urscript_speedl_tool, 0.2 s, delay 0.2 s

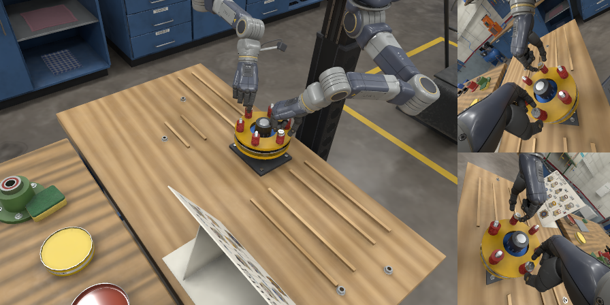R 94 739 983, 0 100 0, -7 0 -100, 17, tips 15 24 124, 15 69 125, 6 43 74, -10 40 66, -21 39 60. L 192 738 863, 1 100 0, 92 -1 -39, 17, tips 15 -24 124, 15 -69 125, 6 -44 74, -10 -40 66, -21 -39 59. Base. Camera 896, 3 70 72, 100 -4 0

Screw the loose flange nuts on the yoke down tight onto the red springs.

speedl(in_tool([0.000, 0.000, 0.000, 0.00, 0.00, 0.00]), a=5) # right
rq_move(209) # right
set_thumb([0.000, 0.000, 0.000]) # right
set_index([0.000, 0.000, 0.000]) # right
set_middle([0.000, 0.000, 0.000]) # right
set_ring([0.000, 0.000, 0.000]) # right
set_little([0.000, 0.000, 0.000]) # right
speedl(in_tool([-0.005, -0.002, -0.001, 0.00, 0.01, 0.28]), a=5) # left
rq_move(208) # left
set_thumb([0.000, 0.000, 0.000]) # left
set_index([0.000, 0.000, 0.000]) # left
set_middle([0.000, 0.000, 0.000]) # left
set_ring([0.000, 0.000, 0.000]) # left
set_little([0.000, 0.000, 0.000]) # left
set_base([0.000, 0.000, 0.00])
